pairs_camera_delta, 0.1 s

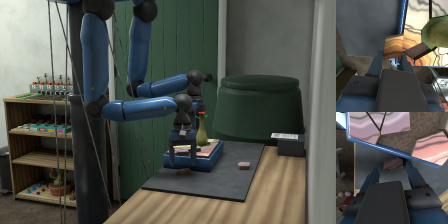R 56 190 1474, 1 98 20, 99 -5 16, 70. L 121 72 1769, 2 98 20, -44 19 -88, 44. Base. Camera 546, -1 -98 -20

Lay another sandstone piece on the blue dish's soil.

R: position x=+0 y=+0 z=+0 | L: position x=-15 y=+3 z=-18 rotation rx=+0.3 ry=+20.6 rz=+4.3 grip=-10 | base forward=+0 left=+0 turn_left=+0.0
